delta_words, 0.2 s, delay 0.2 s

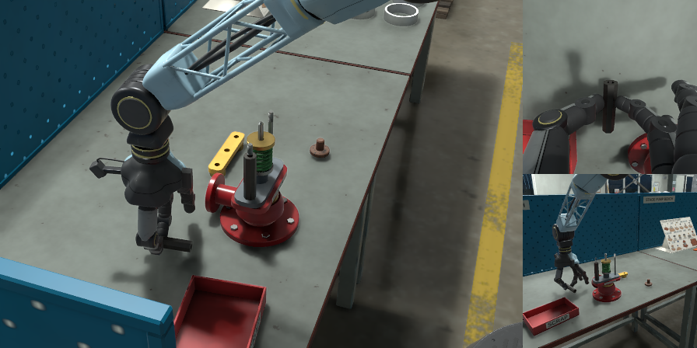R -167 833 908, -1 100 0, 17 0 99, 13, tips 0 -20 175, 30 97 176, 0 17 178, -30 94 176. Camera 881, 1 61 79, 100 -1 0

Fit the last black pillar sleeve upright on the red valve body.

R right 2 up 39 away 4 tipnear 2 ccw 2 tipleft 4 close 13t500524488i500500500m500462479r500500500
